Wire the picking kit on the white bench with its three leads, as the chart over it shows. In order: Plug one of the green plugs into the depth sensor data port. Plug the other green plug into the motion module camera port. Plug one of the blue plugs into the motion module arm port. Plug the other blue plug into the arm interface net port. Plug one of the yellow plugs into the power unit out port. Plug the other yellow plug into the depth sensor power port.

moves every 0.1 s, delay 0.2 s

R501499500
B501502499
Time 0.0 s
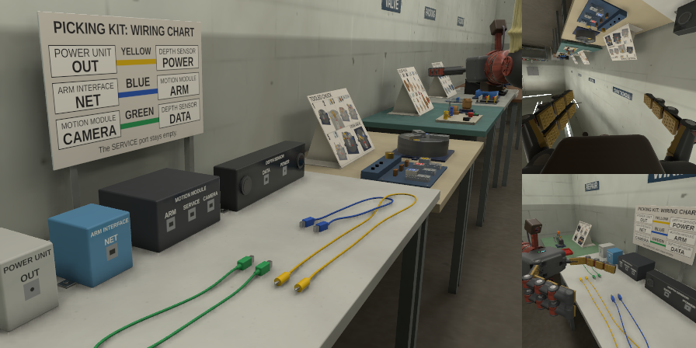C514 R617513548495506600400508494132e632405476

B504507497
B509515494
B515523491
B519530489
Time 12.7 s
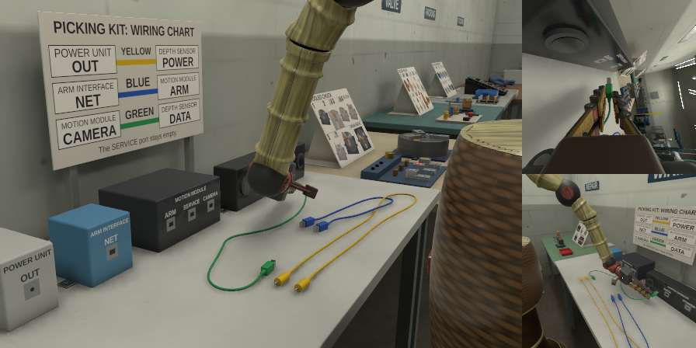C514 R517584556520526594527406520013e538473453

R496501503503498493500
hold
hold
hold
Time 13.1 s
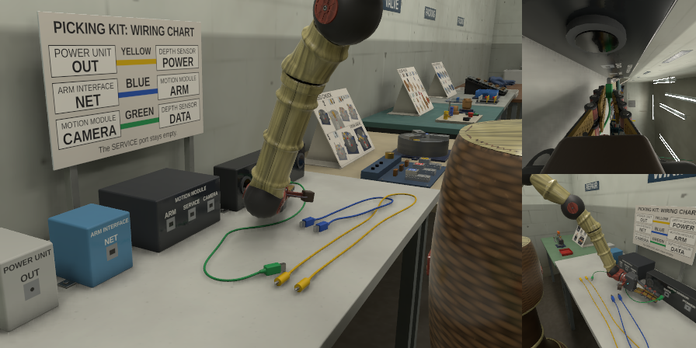C514 R516587562520514597505401513013e537486456

R501499499
hold
hold
R499498497
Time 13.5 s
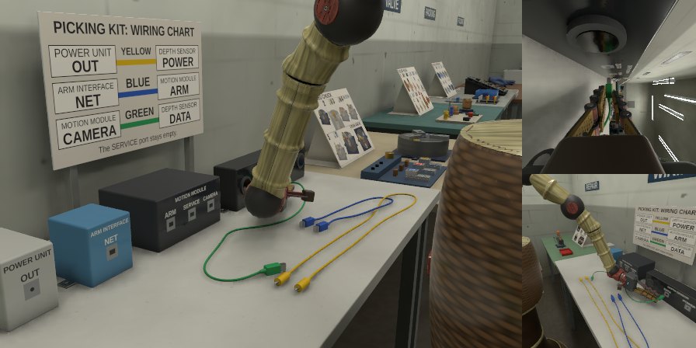C514 R516587562520514597505401513013e537486456

hold
hold
hold
R495498502503500499500
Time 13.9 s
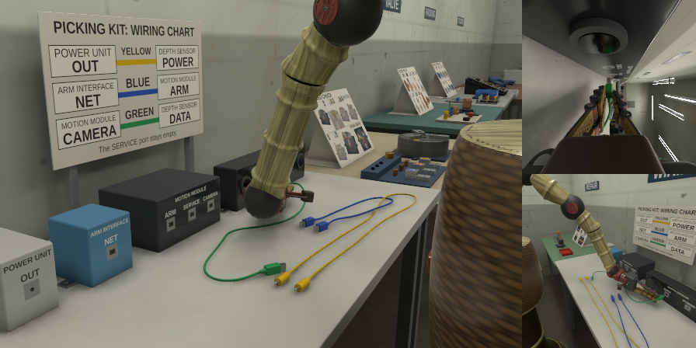C514 R515587562520514597505401513013e537486456

R490499504506501498500
R488500504506501498500
R490499503
R492497502502500499500
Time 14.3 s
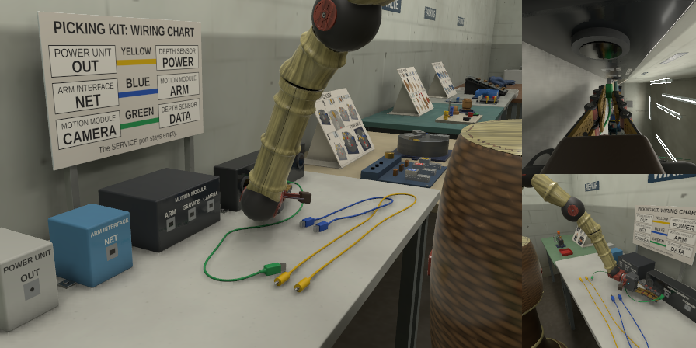C514 R513587563521509597503400508013e535492456

R493497502
R493498503
R492497504
R491497504
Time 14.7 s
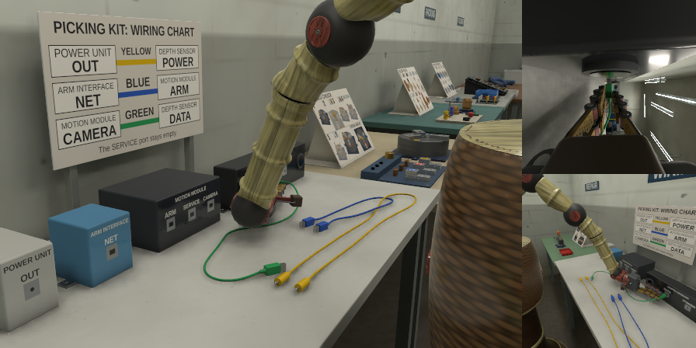C514 R510587565522506597502400506013e534495456

R490497504
R491497504
R493497503
R499497500
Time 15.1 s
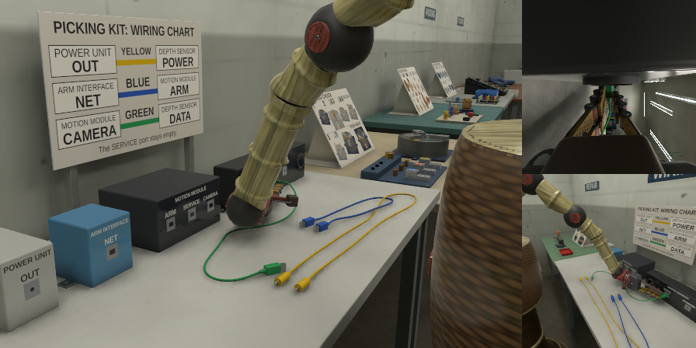C514 R508587565524506597502400506013e533497456

R502497498
hold
hold
R501497498500499500515
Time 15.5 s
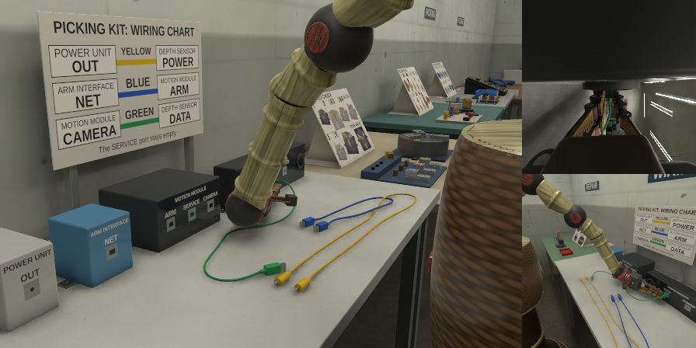C514 R507587566522506597502400506013e533496456

hold
hold
hold
R501498498
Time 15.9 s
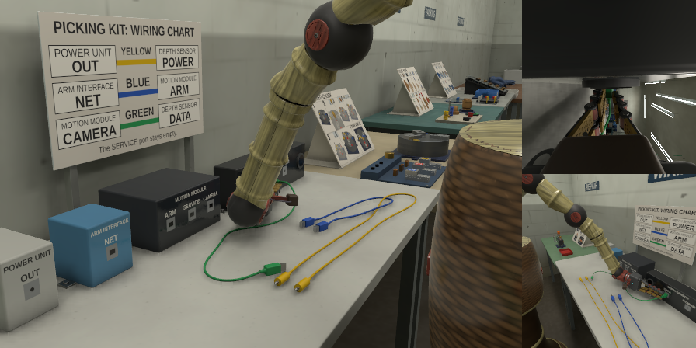C514 R508587566521506597502400506013e533495456

hold
R501498497
R499496490
R499493481500501501500
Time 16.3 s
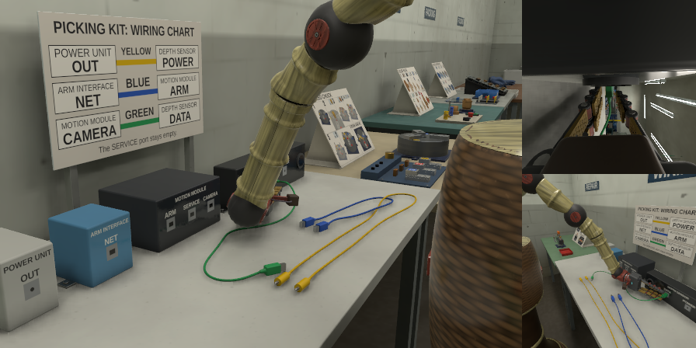C514 R508587566521506598502400506028e533495456

R500486475499501506500
R502479472497502511500
R502475468495504519500
R502478462494506524500
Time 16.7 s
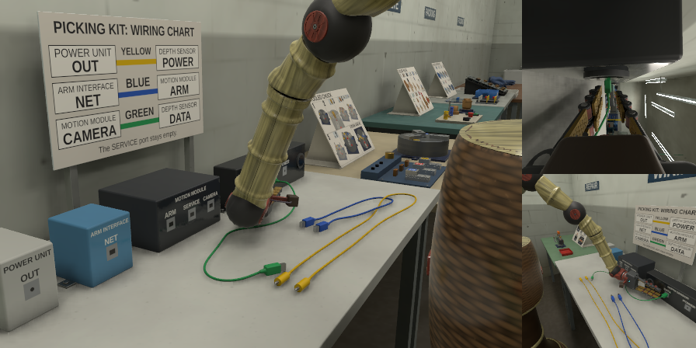C514 R507584559521509597507400507028e532486452

R500482456493508527500
R499486453493509528500
R498488452493511528500
R498491450493512527500
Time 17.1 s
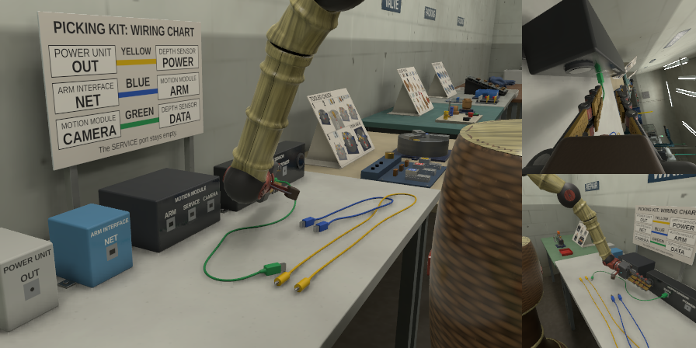C514 R508577543523524594539409514028e531466443

R497492450493513526500
R497494449493514526500
R497495449493515525500
R497497449493516525500
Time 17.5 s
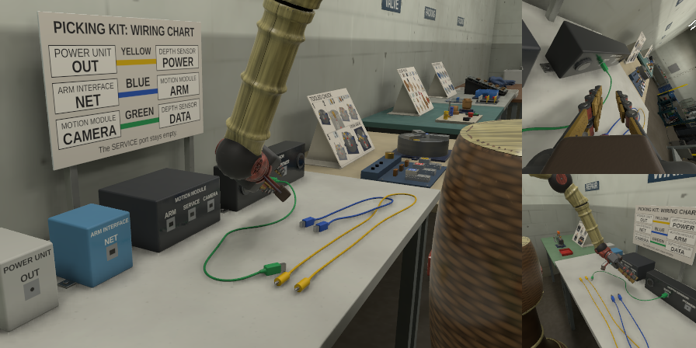C514 R507574526524540589568428514028e532454435

R497498449492518524500
R497499450492519523500
R497500451493519522500
R497502451493520522500
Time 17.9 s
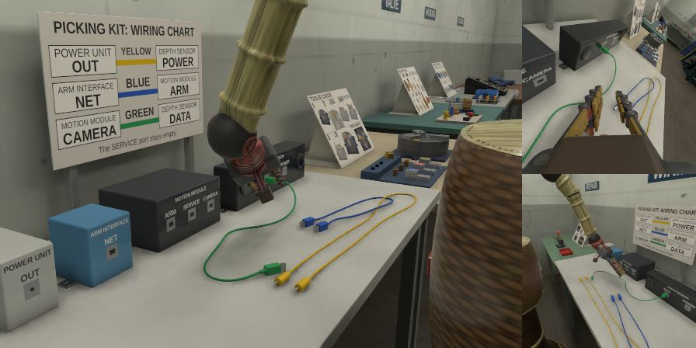C514 R505573503525558577592460500028e534441422

R497503452492521521500
R496503454492522520500
R497505455492523519500
R498506457492523518500
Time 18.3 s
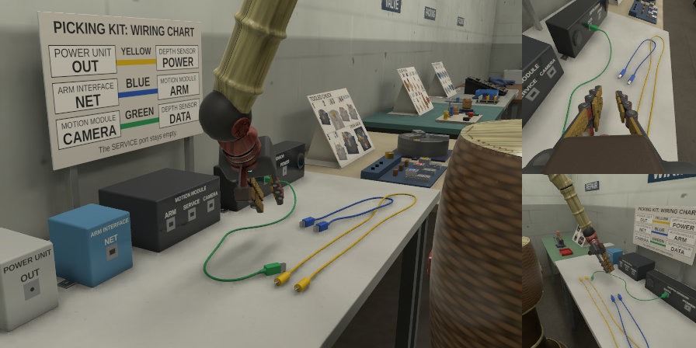C514 R503574483525572564596487477028e536434415

R497507459492524517500
R498508461492525516500
R498509465492525515500
R499511469491526514500
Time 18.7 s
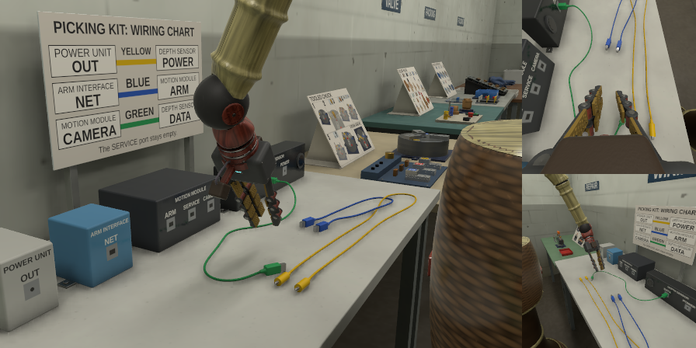C514 R502577468524583551587505452028e538431411

R499512475491526513500
R501513482492525511500
R501511490493519508500
R501508496495513505500
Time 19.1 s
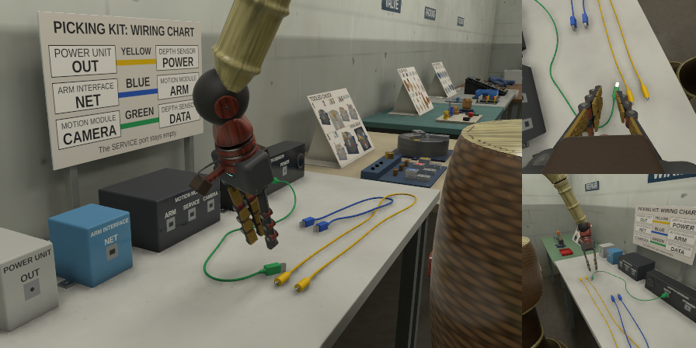C514 R501581455522592534564513424028e539430411

R501503499497507503500
hold
hold
hold
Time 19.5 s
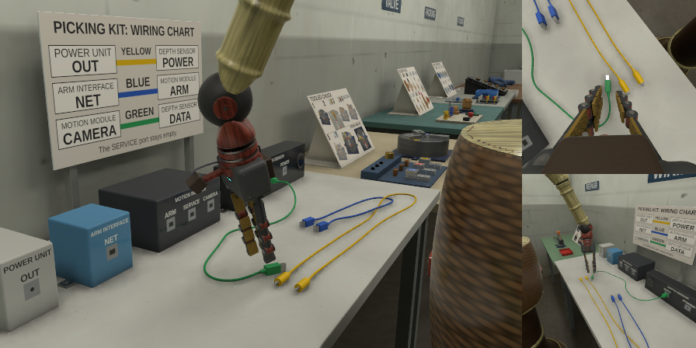C514 R501585452520595523546512412028e539430414

hold
R502499502
hold
hold
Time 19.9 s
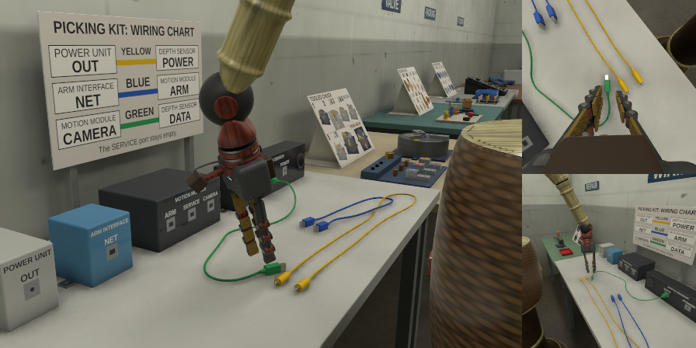C514 R501585452520595523546512412028e539430414

hold
R503505503
R504511506500500501495
R505515506
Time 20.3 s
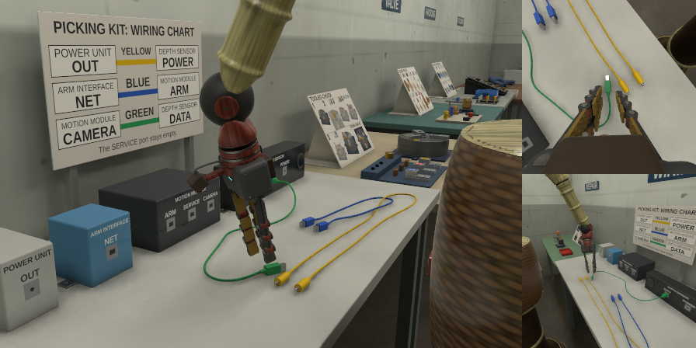C514 R501585453520595523546512412028e539430414

R504512505
R503511503500499500500
R503509502
hold
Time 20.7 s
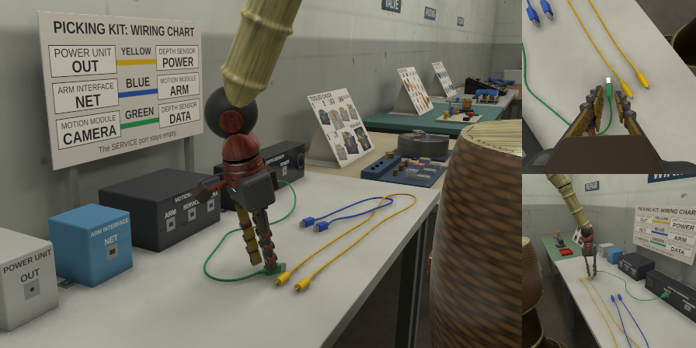C514 R503591455520595523546512412023e538434416

R502501500
hold
R501498500500500500477
hold
hold
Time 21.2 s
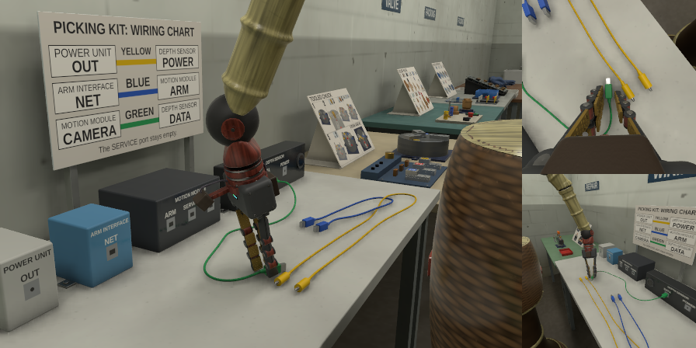C514 R503594455520595523546512412023e537437417

hold
hold
hold
hold
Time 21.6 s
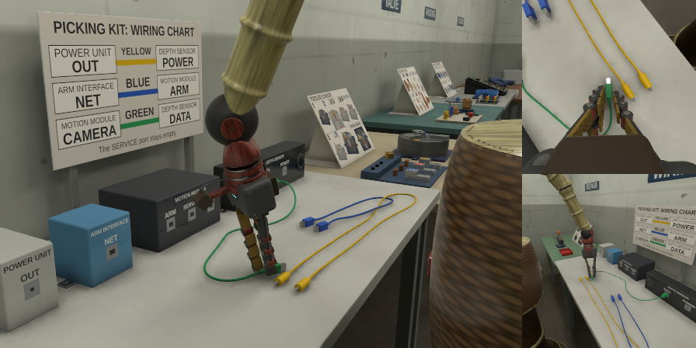C514 R503594455520595523546511412014e537437417

hold
hold
R502491500
R502485500
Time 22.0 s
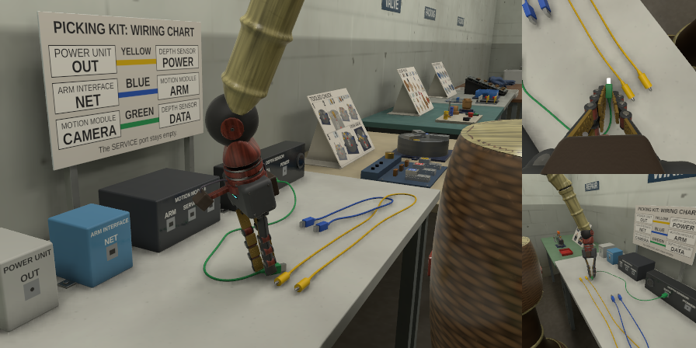C514 R503594455520595523546511412013e537437417

R501486501
hold
hold
hold
